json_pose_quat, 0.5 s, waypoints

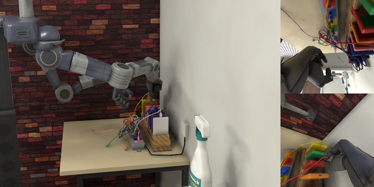R 647 -6 196, 3 8 -100, 59 80 8, 0, tips 14 39 125, 17 54 126, 7 44 66, -10 42 58, -22 40 53. L 498 -62 205, 13 -99 -1, 39 4 92, 8, tips 17 -31 106, 18 -64 108, 7 -44 75, -10 -40 66, -21 -39 59. Base. Camera -204 -1754 739, 40 88 -26, 91 -41 -1
{"right": {"position": [0.647, -0.006, 0.196], "rotation": [0.000, -0.311, -0.950, -0.040], "gripper": 0.000, "thumb": [0.014, 0.039, 0.125], "index": [0.017, 0.054, 0.126], "middle": [0.007, 0.044, 0.066], "ring": [-0.010, 0.042, 0.058], "little": [-0.022, 0.040, 0.053]}, "left": {"position": [0.498, -0.062, 0.205], "rotation": [0.696, 0.688, 0.185, -0.095], "gripper": 0.008, "thumb": [0.017, -0.031, 0.106], "index": [0.018, -0.064, 0.108], "middle": [0.007, -0.044, 0.075], "ring": [-0.010, -0.040, 0.066], "little": [-0.021, -0.039, 0.059]}, "base": [0.000, 0.000, 0.000]}

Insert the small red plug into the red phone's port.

{"right": {"position": [0.645, -0.005, 0.196], "rotation": [-0.014, -0.306, -0.951, -0.041], "thumb": [0.015, 0.047, 0.122], "index": [0.018, 0.045, 0.123], "ring": [-0.010, 0.042, 0.060], "little": [-0.021, 0.040, 0.053]}, "left": {"rotation": [0.696, 0.688, 0.184, -0.093], "thumb": [0.018, -0.030, 0.106], "middle": [0.007, -0.043, 0.074], "ring": [-0.010, -0.041, 0.065]}, "base": [0.000, 0.000, 0.001]}
